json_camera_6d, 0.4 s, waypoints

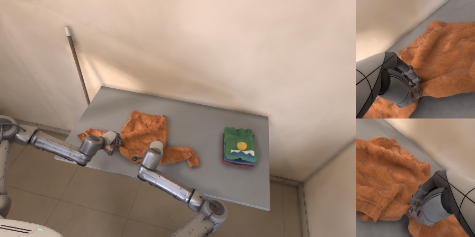R -125 197 1189, -4 56 83, 12 -82 56, 0, tips 18 49 132, 25 62 135, 6 60 135, -11 57 131. L -339 156 1218, 4 57 82, -33 79 -53, 0, tips 19 -49 131, 26 -64 135, 6 -61 135, -11 -58 131. Base. Camera 1104, 1 -62 -79
{"right": {"position": [-0.125, 0.197, 1.189], "rotation": [-0.992, -0.120, 0.036, 0.120, -0.823, 0.555], "gripper": 0.000, "thumb": [0.018, 0.049, 0.132], "index": [0.025, 0.062, 0.135], "middle": [0.006, 0.060, 0.135], "ring": [-0.011, 0.057, 0.131]}, "left": {"position": [-0.339, 0.156, 1.218], "rotation": [0.945, 0.245, -0.219, -0.326, 0.785, -0.527], "gripper": 0.000, "thumb": [0.019, -0.049, 0.131], "index": [0.026, -0.064, 0.135], "middle": [0.006, -0.061, 0.135], "ring": [-0.011, -0.058, 0.131]}, "base": [0.000, 0.000, 0.000]}

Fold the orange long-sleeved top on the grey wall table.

{"right": {"position": [-0.120, 0.185, 1.174], "rotation": [-0.992, -0.121, 0.035, 0.120, -0.824, 0.553], "gripper": 0.000, "thumb": [0.021, 0.077, 0.117], "index": [0.022, 0.042, 0.126], "middle": [0.006, 0.051, 0.130], "ring": [-0.011, 0.056, 0.131]}, "left": {"position": [-0.344, 0.139, 1.205], "rotation": [0.944, 0.243, -0.221, -0.326, 0.786, -0.525], "gripper": 0.000, "thumb": [0.022, -0.075, 0.118], "index": [0.021, -0.042, 0.126], "middle": [0.006, -0.051, 0.131], "ring": [-0.011, -0.058, 0.131]}, "base": [0.000, 0.000, 0.000]}
